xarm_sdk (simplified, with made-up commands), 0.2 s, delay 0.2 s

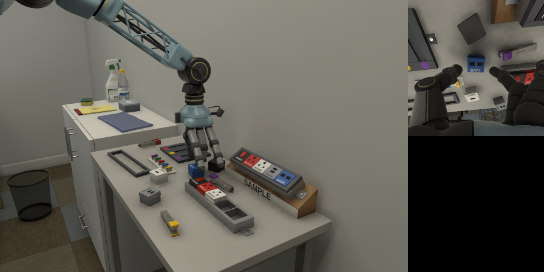R 898 -34 67, -2 -3 -100, -31 -95 4, 61, tips 0 -43 176, 30 124 157, 0 41 178, -30 124 157. Camera 288 -789 459, 62 72 -32, 76 -65 -1
arm.set_servo_cartesian([897.8, -33.6, 66.9, 177.8, 0.5, -18.2])
arm.set_gripper_position(341)
arm.move_thumb(0.0, -43.3, 175.9)
arm.move_index(30.3, 124.4, 156.9)
arm.move_middle(0.0, 41.2, 178.3)
arm.move_ring(-30.3, 124.4, 157.1)

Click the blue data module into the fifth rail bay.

arm.set_servo_cartesian([898.9, -32.6, 42.4, 177.9, 0.4, -18.1])
arm.set_gripper_position(261)
arm.move_thumb(0.0, -36.0, 176.0)
arm.move_index(30.3, 124.4, 156.8)
arm.move_middle(0.0, 32.6, 178.4)
arm.move_ring(-30.3, 124.2, 157.9)
